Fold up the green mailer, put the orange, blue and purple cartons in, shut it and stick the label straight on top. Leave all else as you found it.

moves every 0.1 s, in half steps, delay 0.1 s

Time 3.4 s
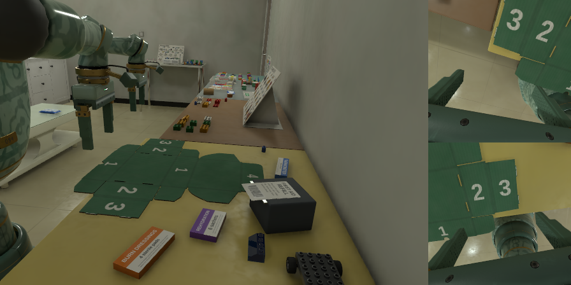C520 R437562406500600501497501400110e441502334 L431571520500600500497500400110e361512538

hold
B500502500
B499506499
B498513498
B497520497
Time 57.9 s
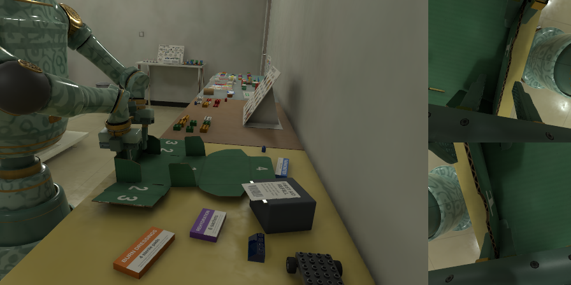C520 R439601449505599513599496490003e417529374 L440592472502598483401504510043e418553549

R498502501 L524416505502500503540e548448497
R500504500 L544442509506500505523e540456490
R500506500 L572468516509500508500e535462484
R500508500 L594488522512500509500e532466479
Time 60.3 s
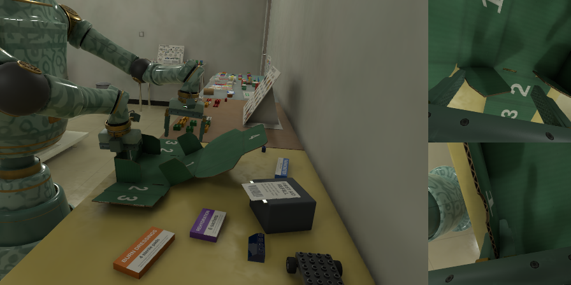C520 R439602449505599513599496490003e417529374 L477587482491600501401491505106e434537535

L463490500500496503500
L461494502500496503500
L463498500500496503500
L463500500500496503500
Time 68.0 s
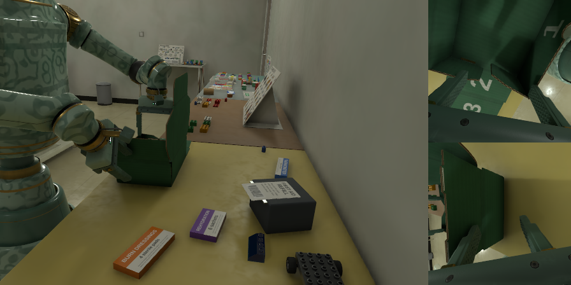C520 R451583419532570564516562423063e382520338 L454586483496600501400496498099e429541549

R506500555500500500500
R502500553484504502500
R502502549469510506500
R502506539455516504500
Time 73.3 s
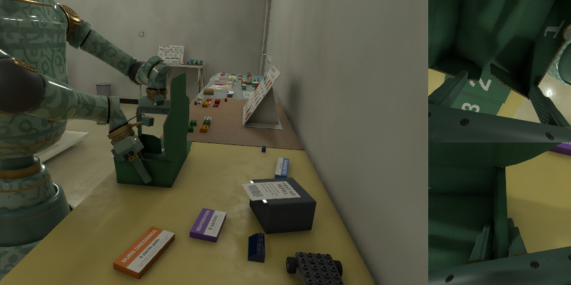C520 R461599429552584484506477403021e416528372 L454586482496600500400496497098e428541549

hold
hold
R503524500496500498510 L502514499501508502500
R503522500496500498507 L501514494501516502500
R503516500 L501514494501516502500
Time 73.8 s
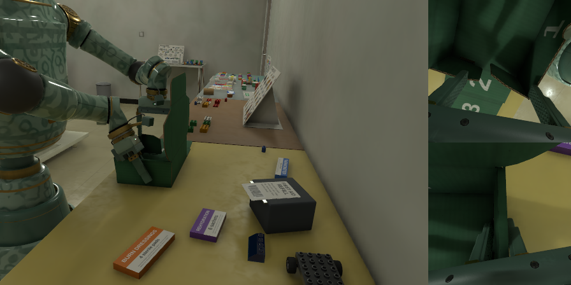C520 R461599429552584484507477403031e417528372 L454586482496600500400496498098e428541548

R503510500499504496500 L500512497500510500500
R504500502509510496500 L500498500
R507492502520516497500 L497482500
R507490502523516498500 L494466499
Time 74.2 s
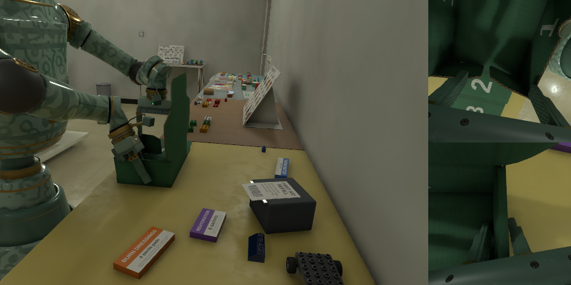C520 R461599429551585485505480402028e416528371 L454586481496600500400496505099e429541548

R500492503520516497500 L494454499e512476503
R498496504519514498500 L494454499
R501498504517514500500 L496458501
R501498502511508502500 L496474501
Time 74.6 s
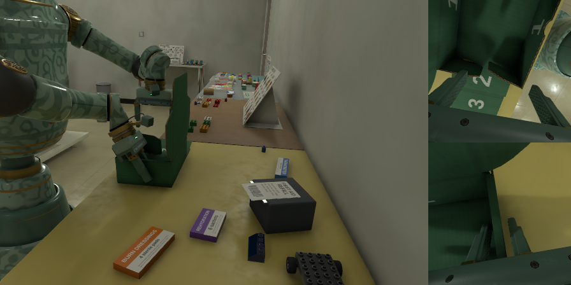C520 R462597430550586492493495400028e414529367 L453577481496600500400496506100e432536549

hold
R500500500502500499500
R500500500
hold
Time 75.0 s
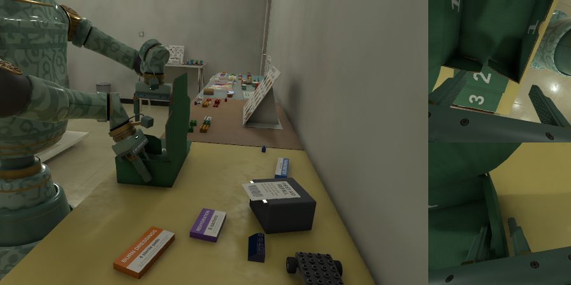C520 R462597430550587495490500401028e413529366 L453574481496600500400496506100e433533549

L500500500
hold
R497500500
R494500499
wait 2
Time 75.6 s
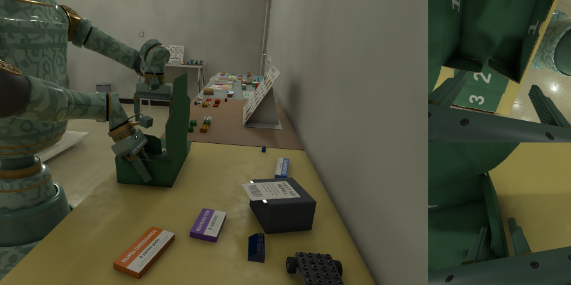C520 R462597430550587495490500401028e413529366 L453574481496600500400496506100e433533549

R498500501500500500472 L498498501500500500464
R498500504 L491490502499498498500
R498500504498498501500 L489480506499492498500
R500500503 L502486519493476498500
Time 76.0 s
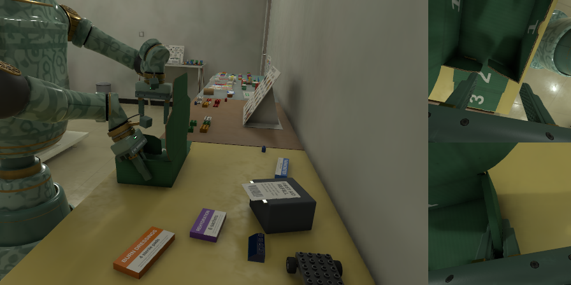C520 R461597430550587495490500401009e413529366 L452573481496600500400496506064e433532550

R500500500500500500500 L520498530489462498500
R502498489504500499500 L529508538486454498500
R504494472507500500500 L532510539485452496500e468520541
R505494454510502500500 L533510538486450495500e466522538
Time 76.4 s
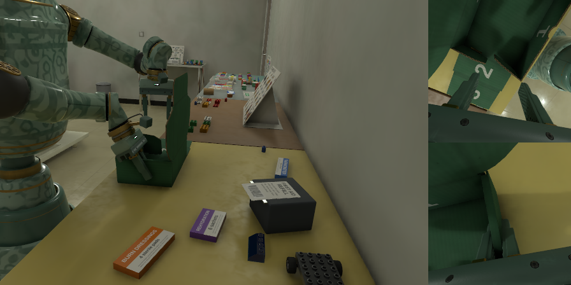C520 R462597429550587496490501400009e412529365 L456572487499600492402497482064e430532557

R508496441510502500500 L533510538486450495500
R511500434509502498500 L533510538485452496500
R511500434507502500500e465478454 L533510538485452496500
R510500437506502498500e469478458 L533514540488452497500
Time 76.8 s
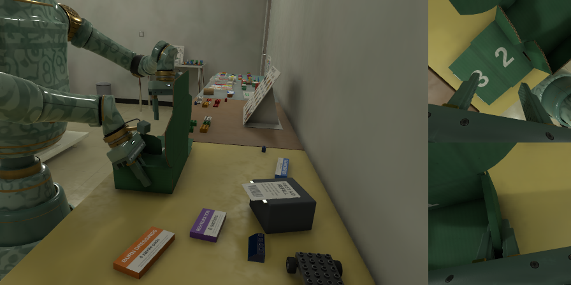C520 R463596418550587501489508401009e405525355 L463574495506598482415496448064e424536565

R510498443506500498500 L533518540488452497500
R505498466504500499500 L532522539486452495500
R502498489 L530526540485452496500
L528530541485452496500
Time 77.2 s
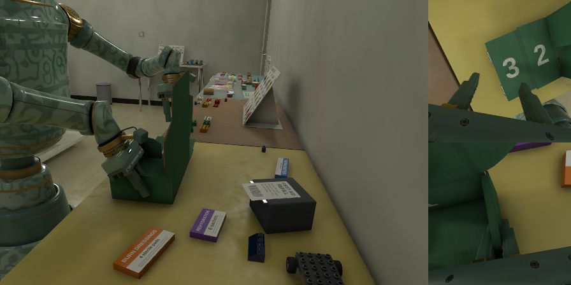C520 R465596407551586505489512401009e399522348 L470578503515596476438490422064e417538571

L528532541486452495500
L528530537488456497500
L524526532489462496500e472518506
L514514522493476498500
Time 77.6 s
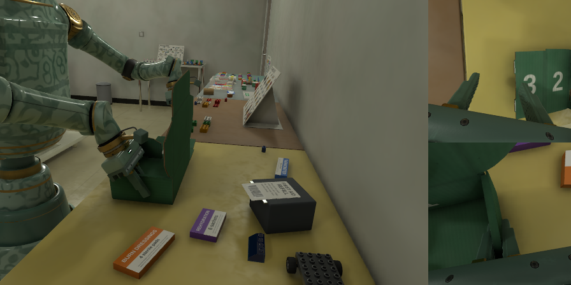C520 R465596407551586504489512401009e399522348 L477584511526593473468482407064e411541576

L503504508
L500500500
hold
hold
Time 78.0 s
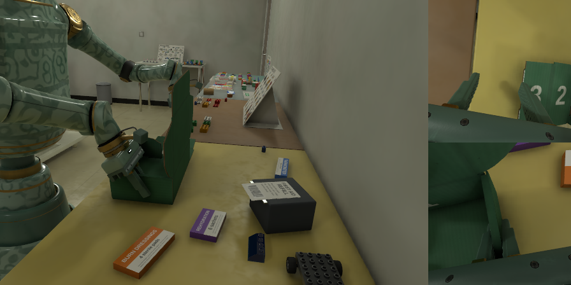C520 R465596407551586504489512401009e399522348 L479586514529592473478479405064e408543576

hold
hold
R500496500 L497498500
hold
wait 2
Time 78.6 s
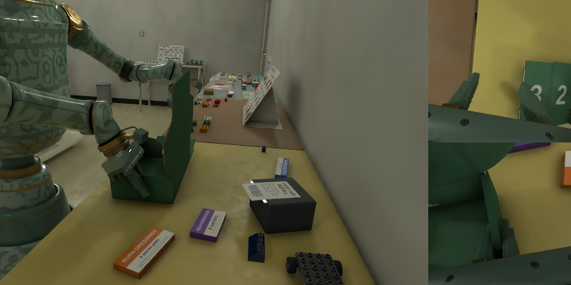C520 R465596407551586504489512401009e399522348 L479586514529592473478480405064e408543576

L500528497
L498558494497500500500
L498566491496500501500
L497552490
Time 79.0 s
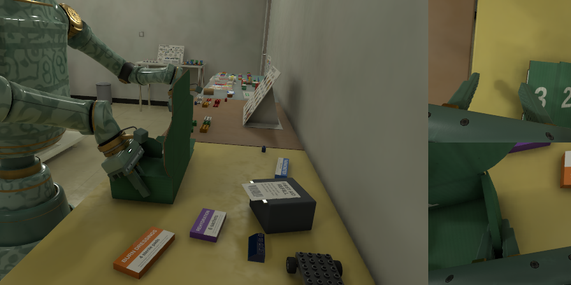C520 R465596407551586504489512401009e399522348 L479592513529592473478479405064e407545574

R500500500 L496528478
R500502500 L496502468
L497468470502498499500
L498444474504498499500
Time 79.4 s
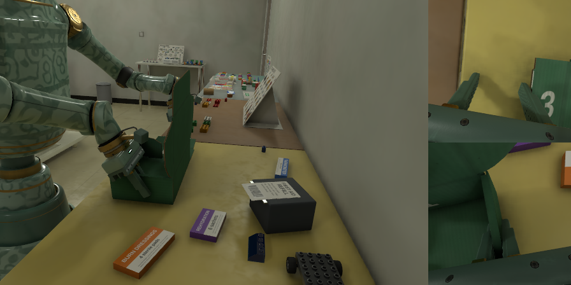C520 R465596407551586504489511401009e399522349 L478599509529592472478478405063e407549571

R498498507 L495432466500500500500
R498498507500498500500 L494434455496502501500
R498498507497498500500 L494442442484504502500
R500498507497498500500 L493454428474508502500
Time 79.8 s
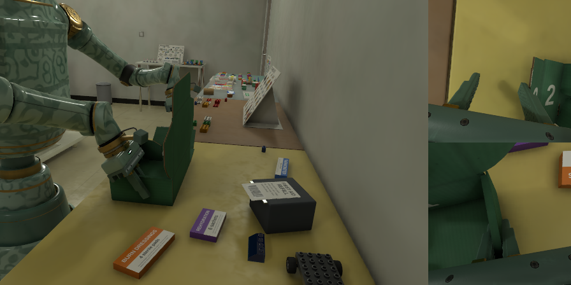C520 R465597406551586502488509401009e400522349 L477587502529591472478478405063e412546569

R499500506496498501500 L492472413464510505500
R499500506493498500500 L492492406458512504500
R499502506496498501500 L493512410456514505500
R499502506498498501500 L494522419458514504500e481546454
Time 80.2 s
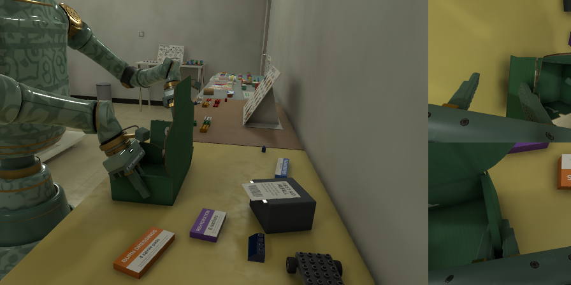C520 R465597407550586497488503401009e402523351 L476580486524583450473456414063e413549564

L495522424464512502500
L494514429471510502500
L495504436
L494500445500500500500
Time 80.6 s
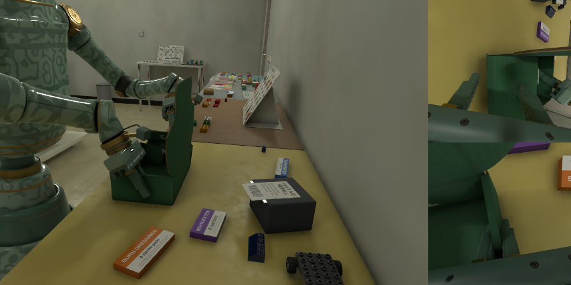C520 R465597407550586496489502401009e403523351 L475584469516567427468434432064e411557554

L493500450519494498500
L492504456532488496500
L493506468544484495500
L493510478552480496500
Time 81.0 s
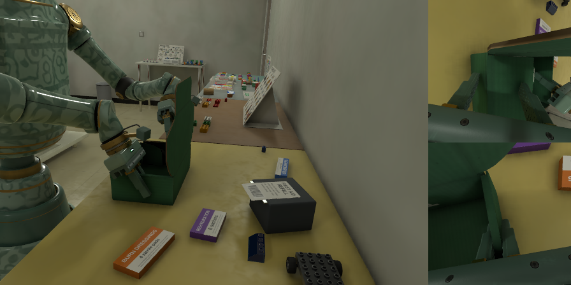C520 R465597407550586496489502401009e403523351 L473584458520574435470442425064e415557546

L494516485556480495500
L492524489554480492500
L492534496548480484500
L492540503540482477500
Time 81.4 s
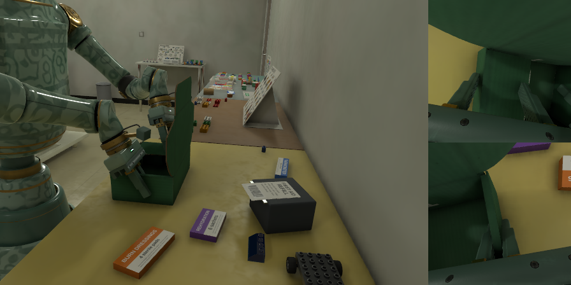C520 R465597407550586496489502401009e403523352 L472588454530591471480476405064e422553533

L492546516529488476500
L495538526519494476500
L498524534523504478500
L498512534532516483500
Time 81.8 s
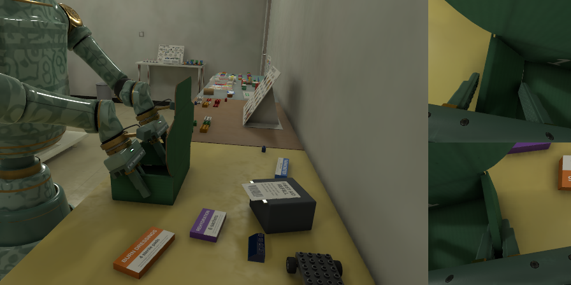C520 R465597407550587496489502401009e403523352 L470595457548587494488500401064e419556528

L499508526541520492500
L501508514543518498500
L499504506527512500500
hold
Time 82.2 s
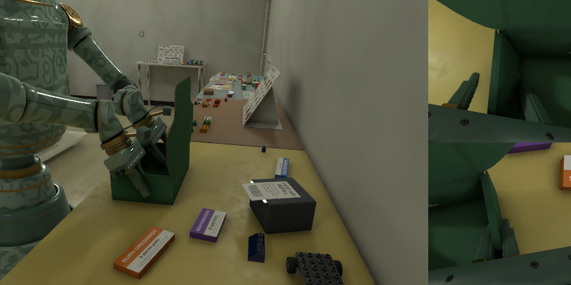C520 R465597407550587496490502401009e403523352 L470598462556582510477527407064e419556526

L501502504503500500500
hold
hold
L502504503498500501460
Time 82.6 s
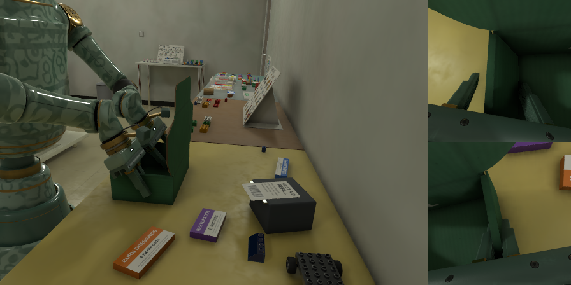C520 R465597408550587496490502401009e403523352 L470598462557581512475531408064e419556525

L501504502494500502460
L503504508493498500460
L501504504493498500490
L499504498497500500490
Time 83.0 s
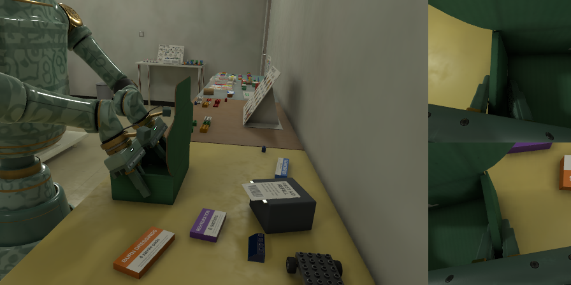C520 R465597407550587496490502401009e403523352 L470598462556583508475526407023e419555527

L499502498502500499490
L500500500503500500490
L500502500504498499490
L500502500504498499490
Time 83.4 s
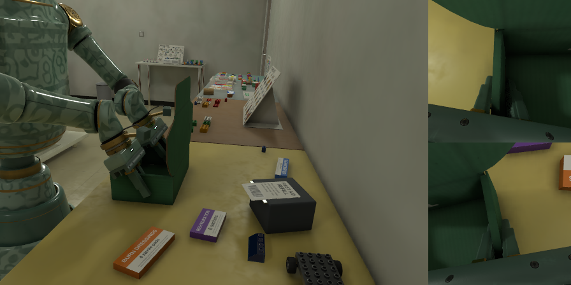C520 R465597407550587497490502401009e403523351 L470598462555583505474523406020e419556528

hold
hold
hold
L500508500506498498504
L500518500
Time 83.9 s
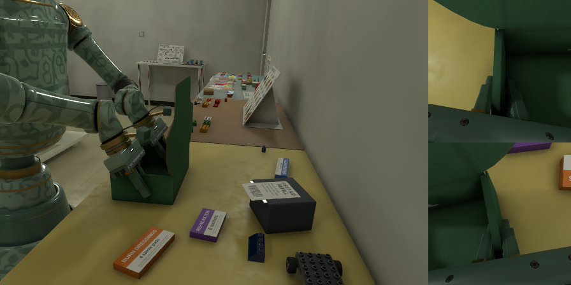C520 R465597407550587497490502401009e402523351 L470598462555583505474522406020e419556529

L501524502
L498528501506500501504
L500528503
L500528503
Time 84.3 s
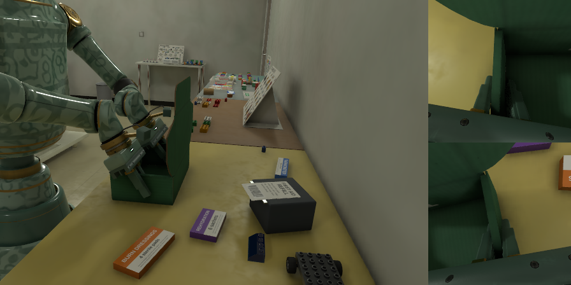C520 R465597407550587496490502401009e403523352 L470599462556583505474523406021e419556528

L501528502
L501530502
hold
hold
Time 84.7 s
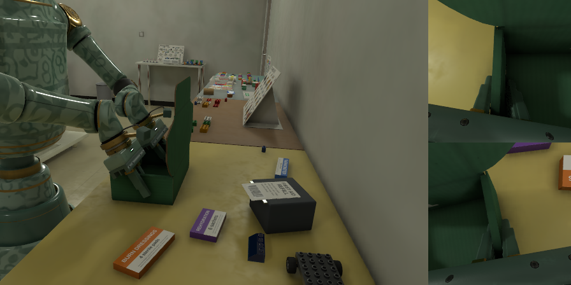C520 R465597407550587496490502401009e403523352 L470599462555583505474523406021e419556528

hold
R500500500500502500540 L501524502506498498539
R500494500500502500540 L500516500
R500466500500500500540 L496476501
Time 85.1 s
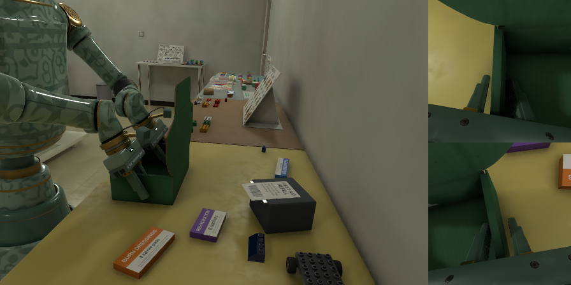C520 R465597407550587496489502401044e403523352 L470600462554584506474523406047e419556528

R494434499500500500528 L492430499502500496500
R489404496500498500500 L491386502500502497500e505494494
R485396486498494501500 L491376514500504500500e508492494
R488428447496482508500 L506398555503516508500e510488530
